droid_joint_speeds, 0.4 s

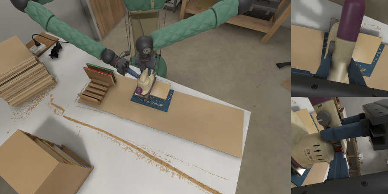R joints 93 52 -124 117 -58 -22 -130, 763 -105 972, 60 77 -22, 14 17 98, 0. L joints 91 23 -101 101 -93 80 -128, 735 -49 960, 1 1 -100, 43 90 1, 34. Torso joints 720. Base. Camera 1306 -76 1669, -49 1 -87, 8 100 -3

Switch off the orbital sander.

[0.02, -0.04, -0.03, 0.02, 0.08, -0.05, -0.06, 1.00, 0.00, 0.00, 0.00, 0.00, 0.00, 0.00, 0.00, 0.78, 0.000, 0.000, 0.000, -0.002]
